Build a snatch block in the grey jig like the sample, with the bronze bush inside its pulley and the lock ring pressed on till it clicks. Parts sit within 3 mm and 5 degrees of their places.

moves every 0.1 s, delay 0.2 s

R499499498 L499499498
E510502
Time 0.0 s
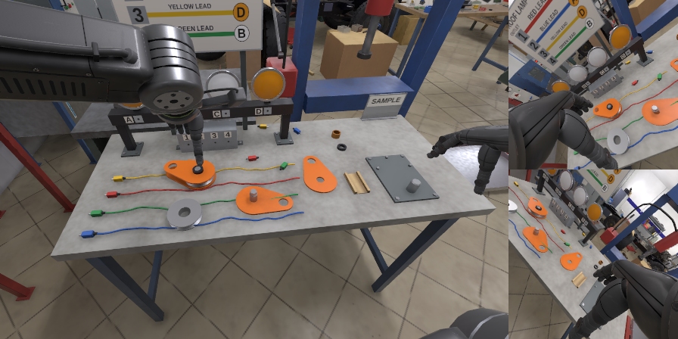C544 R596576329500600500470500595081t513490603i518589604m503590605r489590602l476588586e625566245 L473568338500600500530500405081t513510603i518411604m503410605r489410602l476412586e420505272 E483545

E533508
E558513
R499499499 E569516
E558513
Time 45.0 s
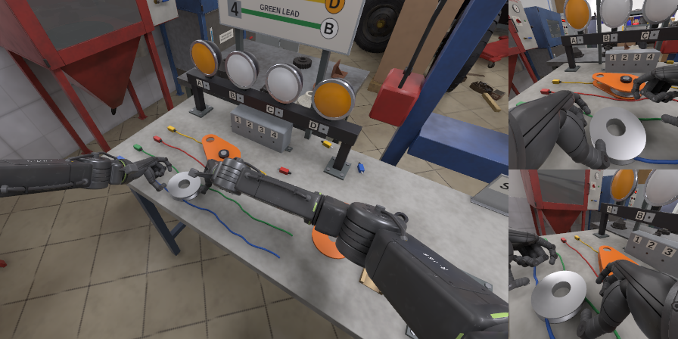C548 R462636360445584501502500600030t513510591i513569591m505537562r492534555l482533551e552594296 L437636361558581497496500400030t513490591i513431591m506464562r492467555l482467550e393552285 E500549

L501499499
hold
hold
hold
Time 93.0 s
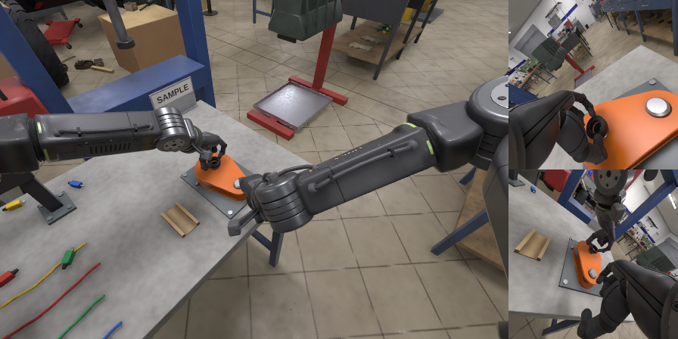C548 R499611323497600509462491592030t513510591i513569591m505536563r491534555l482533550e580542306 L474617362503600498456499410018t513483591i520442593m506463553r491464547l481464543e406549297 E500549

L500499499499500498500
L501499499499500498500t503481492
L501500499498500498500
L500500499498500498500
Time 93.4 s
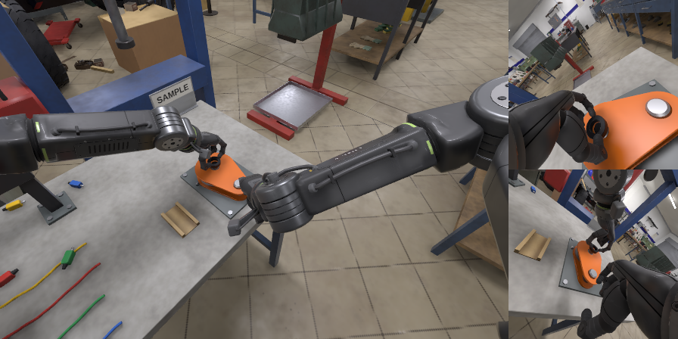C548 R499611323497600509462491592030t513510591i513569591m505536563r491534555l482533550e580542306 L473617362505600496456499410018t513483592i520441593m506463553r491464547l481464543e405549297 E500549

L500499499498500498500
L500499499499500497500t503481492
L500499499499500497500
hold
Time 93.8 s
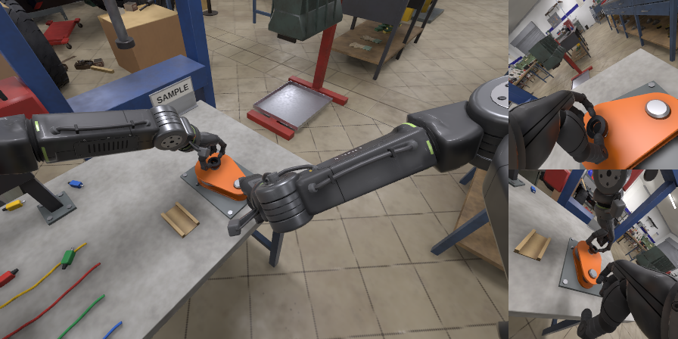C548 R499611323497600509462491592030t513510591i513569591m505536563r491534555l482533550e580542306 L473617362507600494455498410018t514483592i520442593m506463553r491464547l481464543e405550297 E500549

L500499499499500498500
L500499499499500498500
L500499499498500498500t503481492
L500499499498500498500
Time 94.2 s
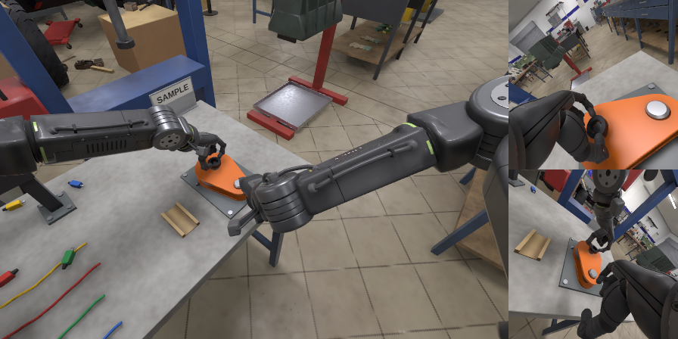C548 R499611323497600509462491592030t513510591i513569591m505536563r491534555l482533550e580542306 L473617362510599493455498411018t515483592i520442593m506463553r491464547l481464543e405550296 E500549

L500499499498500498500
L500499499499500498500
L500499499499500498500
L500500499499500498500t504481492
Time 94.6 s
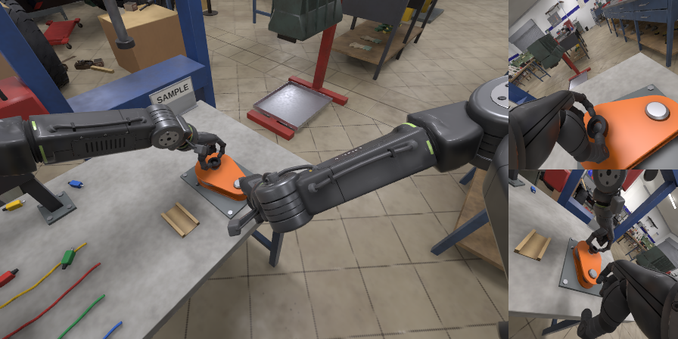C548 R499611323497600509462491592030t513510591i513569591m505536563r491534555l482533550e580542306 L473617362512599491455498411018t515483592i520442592m506463553r491464547l481464543e404551296 E500549

L501502499
L501504499499500499500
L501505499
L500507499
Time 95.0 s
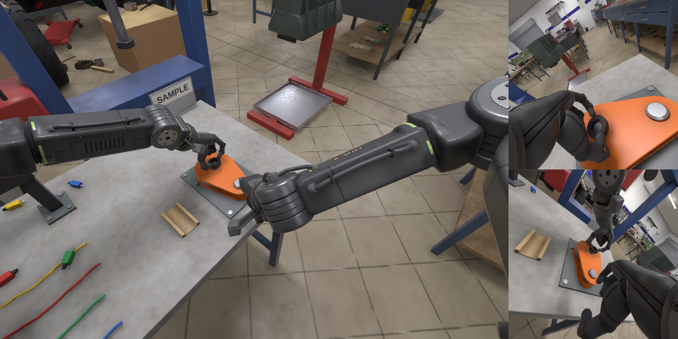C548 R499611323497600509462491592030t513510591i513569591m505536563r491534555l482533550e580542306 L473618362514598490455497411018t517483592i520442592m506463553r491464547l481464543e404551296 E500549

L500508499e504502503
L500509499
L500510498
L500499499500500500500
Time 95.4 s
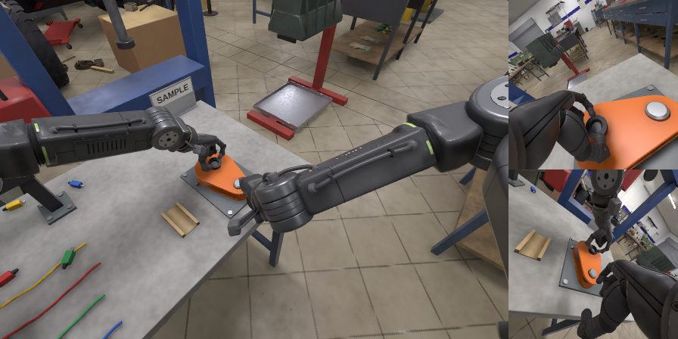C548 R499611323497600509462491592030t513510591i513569591m505536563r491534555l482533550e580542307 L474619362515598490455497411018t517483592i520442592m506463553r491464547l481464543e404552297 E500549

L500499498
hold
hold
hold
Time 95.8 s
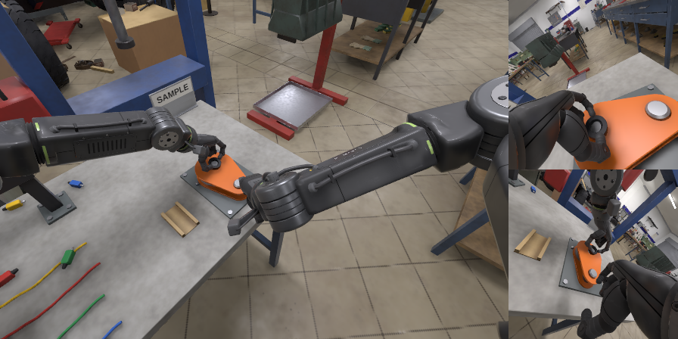C548 R499611323497600509462491592030t513510591i513569591m505536563r491534555l482533550e580542306 L473619362515598490455497411018t517483592i520442592m506463553r491464547l481464543e405551297 E500549

hold
Lt504480492
L500496498
L500493498
L500491498
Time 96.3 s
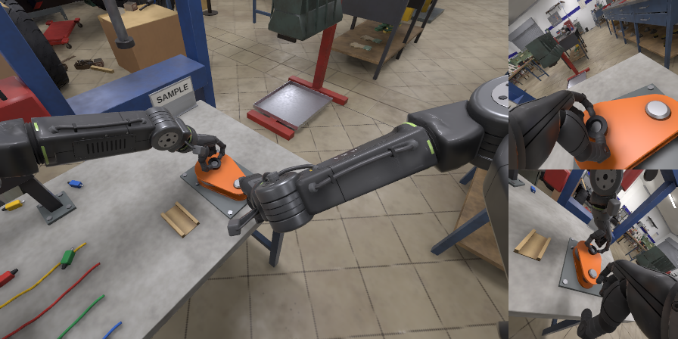C548 R499611323497600509462491592030t513510591i513569591m505536563r491534555l482533550e580542306 L473619362515598490455497411018t517483592i520441592m506463553r491464547l481464543e404551296 E500549

L501490498
hold
hold
L501498499
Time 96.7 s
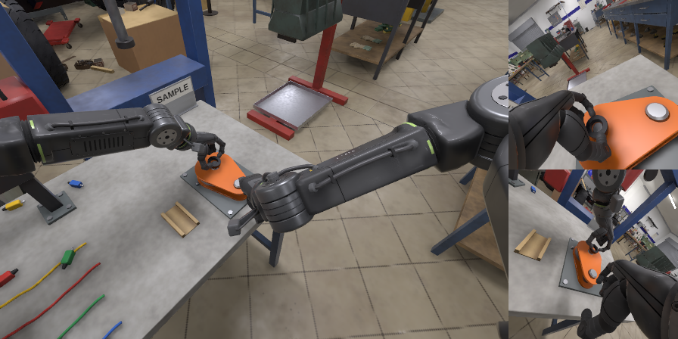C548 R499611323497600509462491592030t513510591i513569591m505536563r491534555l482533550e580542306 L473617362515598490455497411018t518483592i520442592m506463553r491464547l481464543e404551296 E500549

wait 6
L501499498
hold
hold
hold
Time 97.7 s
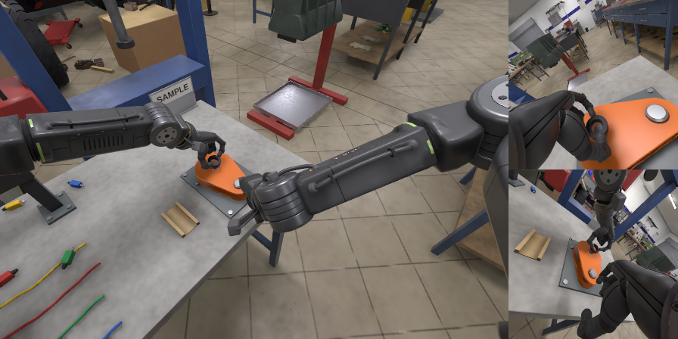C548 R499611323497600509462491592030t513510591i513569591m505536563r491534555l482533550e580542306 L474616362515598490455497411018t518483592i520442592m506463553r491464547l481464543e404550296 E500549

hold
L500499500499500500500
L500500500
L499500500498500500500
L499501500498500499500
L499500501497500499500
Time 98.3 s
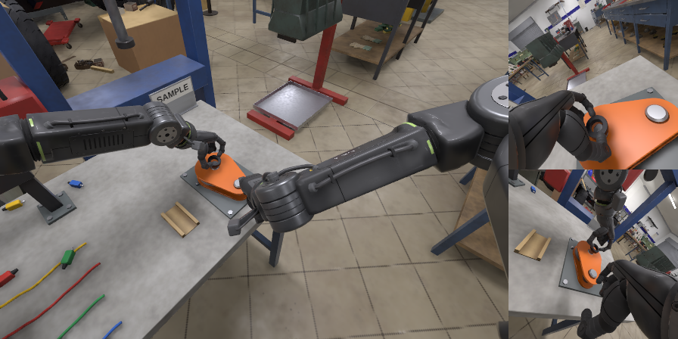C548 R499611323497600509462491592030t513510591i513569591m505536563r491534555l482533550e580542306 L474616362515598489455497411019t518483592i520442592m506463553r491464547l481464543e404550296 E500549

L499501501
L499502500498500500500
L500503500498500500500t504480491
L500504499
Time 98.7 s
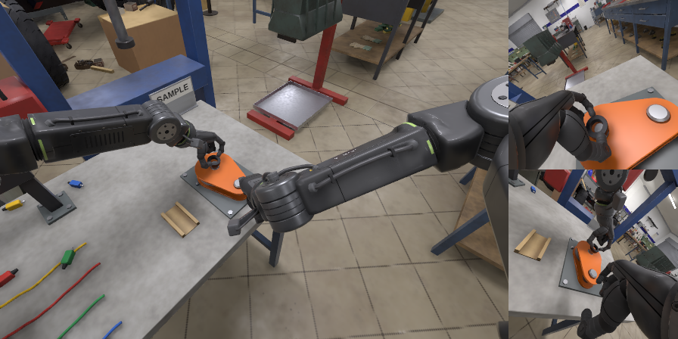C548 R499611323497600509462491592030t513510591i513569591m505536563r491534555l482533550e580542306 L473617362516598486455495411019t518483592i520442592m506463553r491464547l481464543e405551296 E500549

L500505499
L500506499
L500507499
L500508498
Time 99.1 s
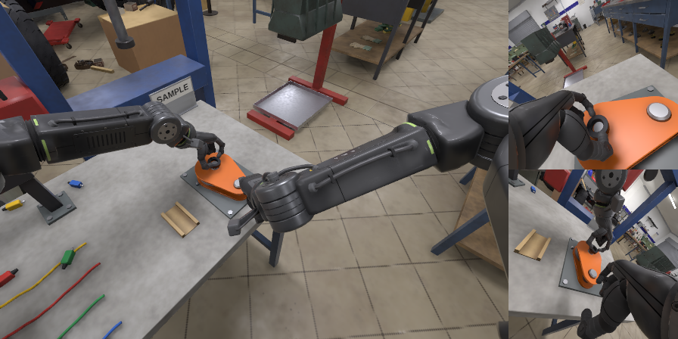C548 R499611323497600509462491592030t513510591i513569591m505536563r491534555l482533550e580542306 L473618362516597484455493411019t521483592i520441592m506463553r491464547l481464543e405552297 E500549

L500507498
L500508498
L500510498
L500499499500500500500t500481492
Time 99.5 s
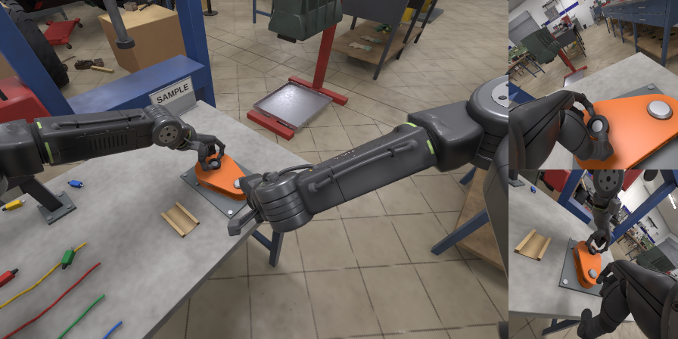C548 R499611323497600509462491592030t513510591i513569591m505536563r491534555l482533550e580542306 L473620363516597485455493411019t521483592i520441592m506463553r491464547l481464543e405553297 E500549

hold
hold
hold
hold
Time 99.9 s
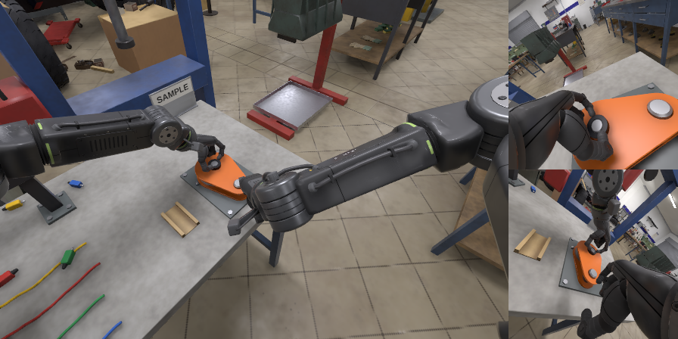C548 R499611323497600509462491592030t513510591i513569591m505536563r491534555l482533550e580542306 L473620363516597484455493411018t521483592i519442592m506463553r491464547l481464543e405553297 E500549

hold
L501502498t501478491i499520489
L501504498t500477490i499521488
L500507498t500476489
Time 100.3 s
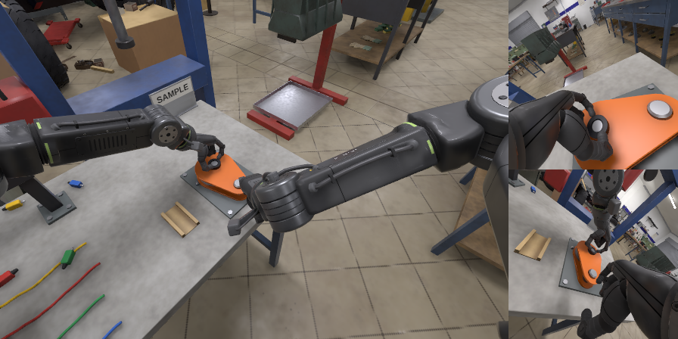C548 R499611323497600509462491592030t513510591i513569591m505536563r491534555l482533550e580542306 L473620363516597485455494411019t521483592i519442592m506463553r491464547l481464543e405553297 E500549

L499508498i504519491
L499509498t498476489
L499510498
L499511499499500501500
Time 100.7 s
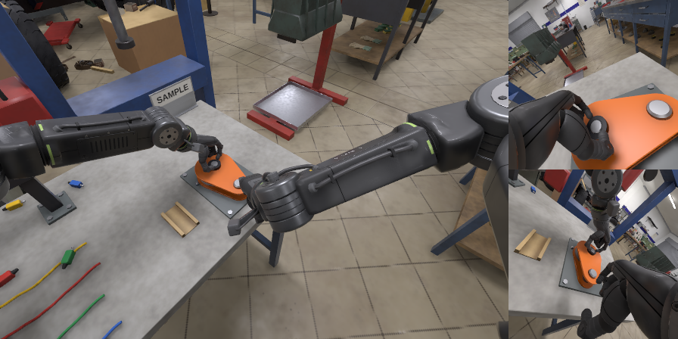C548 R499611323497600509462491592030t513510591i513569591m505536563r491534555l482533550e580542307 L473621363517597485455494411018t522483592i514442591m506463553r491464547l481464543e405554297 E500549

hold
L499509498t495476489i504520490
L499507498
L499504498
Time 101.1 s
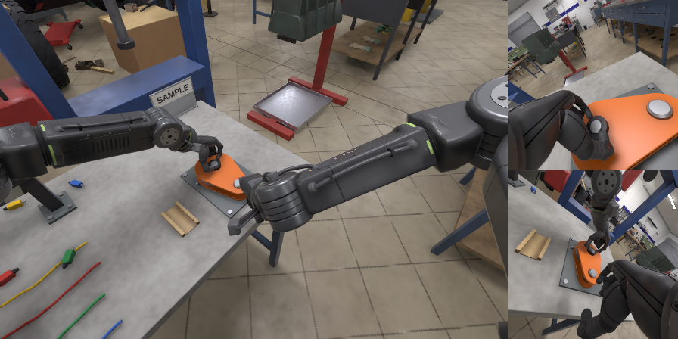C548 R499611323497600509462491592030t513510591i513569591m505536563r491534555l482533550e579542307 L473621364517597485455494411018t522483592i514442590m506463553r491464547l481464543e405554298 E500549

L499501498
L499498498
L499496498
hold
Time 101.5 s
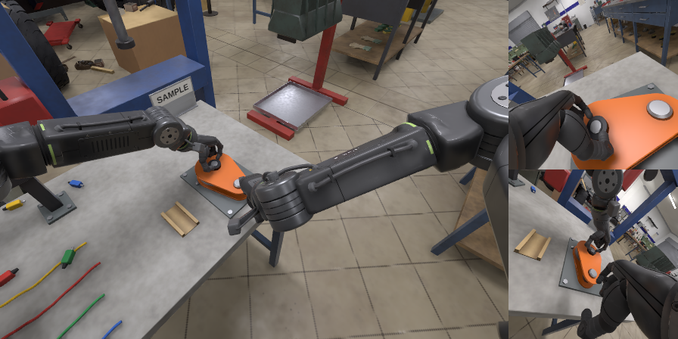C548 R499611323497600509462491592030t513510591i513569591m505536563r491534555l482533550e579542307 L473621363516597485455493411018t522483592i514442591m506463553r491464547l481464543e405554297 E500549

L499496498
hold
hold
L499498499t498487495i502511496
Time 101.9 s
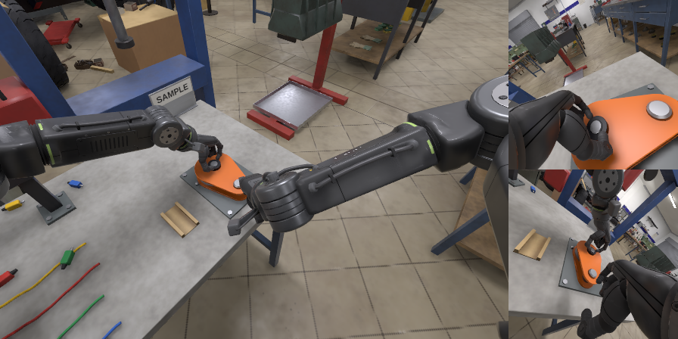C548 R499611323497600509462491592030t513510591i513569591m505536563r491534555l482533550e580542306 L473620362516597484456493411018t521483593i514442591m506463553r491464547l481464543e405553297 E500549

L498499499t501500500i500501500
Lt500501500i500499500
L499498499t500502500i500498500
L500497498t500503500i500497500
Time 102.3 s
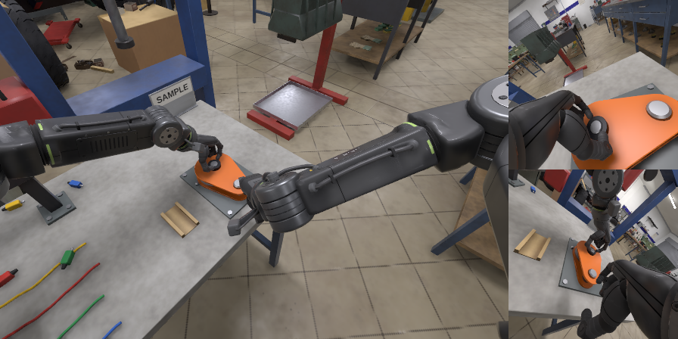C548 R499611323497600509462491592030t513510591i513569591m505536563r491534555l482533550e579542306 L473620362516597485455493411018t521483593i514442592m506463553r491464547l481464543e405553297 E500549

L500495498t498504499i499496500m500500501r500501501l500501501
L498490498t495507499i499491500m500501505r500500503l501502504
L493484497t495505499m500501506r500501504l500501503
L481477495t494503499m500501506r501503504l501501504
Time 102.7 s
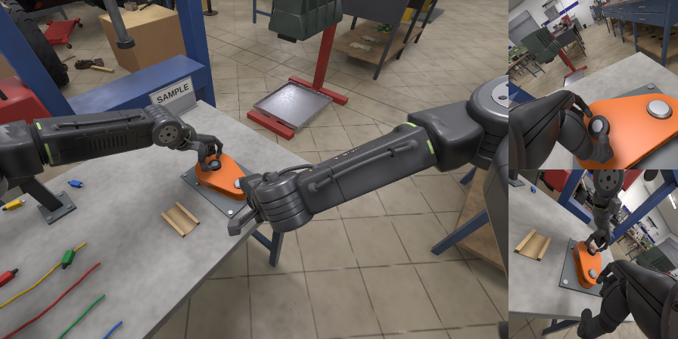C548 R499611323497600509462491592030t513510591i513569591m505536563r491534555l482533550e580542306 L473619362516597484455493411024t520487593i514438592m506463554r491464548l481465543e405553297 E500549

L469471492t496500499m500500504r500502503l501501503e477486484
L462467490m500500503r500501504e474484478
L462468490
L469474491l500500502
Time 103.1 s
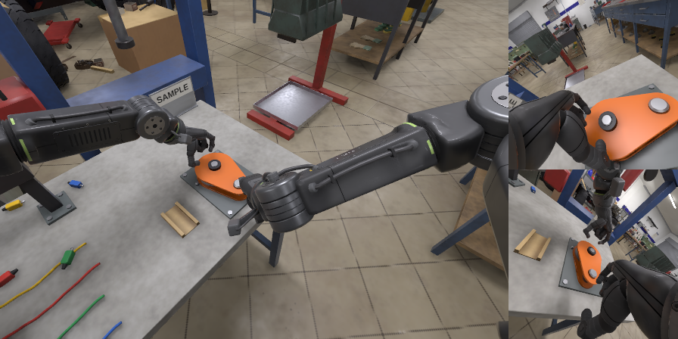C548 R499611323497600509462491592030t513510591i513569591m505536563r491534555l482533550e580542306 L466612361516598485455493411030t513490591i513431592m506464561r492466553l482467548e401551294 E500549

L478481494
L488489496l500500501
hold
hold
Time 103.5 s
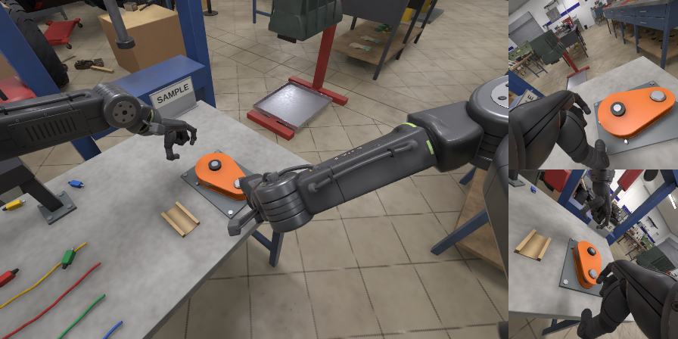C548 R499611323497600509462491592030t513510591i513569591m505536563r491534555l482533550e580542307 L457604359516597485455494411030t513490591i513431592m506464562r492466555l482467550e394547287 E500549

hold
hold
hold
hold
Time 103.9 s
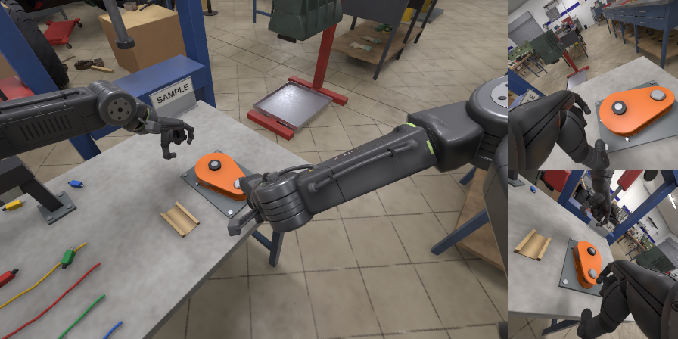C548 R499611323497600509462491592030t513510591i513569591m505536563r491534555l482533550e580542306 L456604359516597484455493411030t513490591i513431592m506464562r492466555l482467550e393546286 E500549

hold
hold
hold
hold
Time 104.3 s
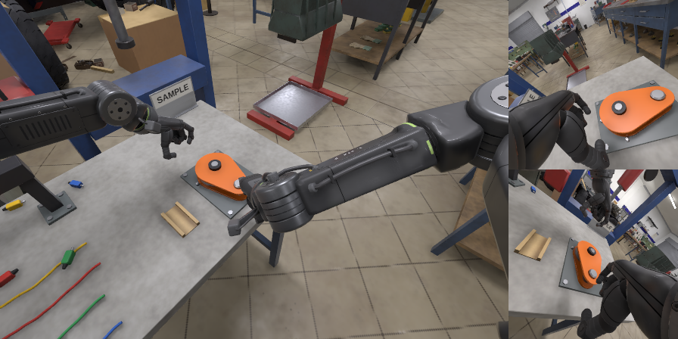C548 R499611323497600509462491592030t513510591i513569591m505536563r491534555l482533550e580542306 L456604359516597484455493411030t513490591i513431592m506464562r492466555l482467550e393546286 E500549

hold
hold
hold
hold
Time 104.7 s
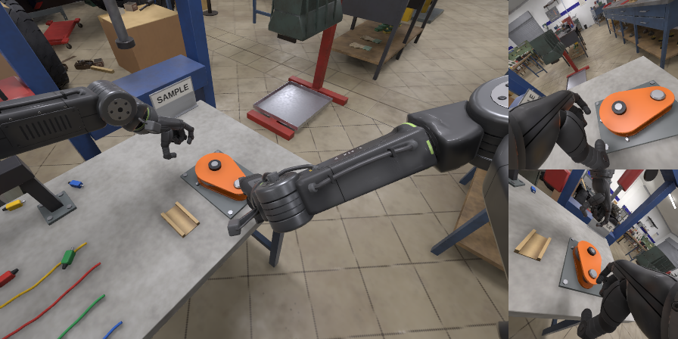C548 R499611323497600509462491592030t513510591i513569591m505536563r491534555l482533550e580542306 L456604359516597484455493411030t513490591i513431592m506464562r492466555l482467550e393546286 E500549

done
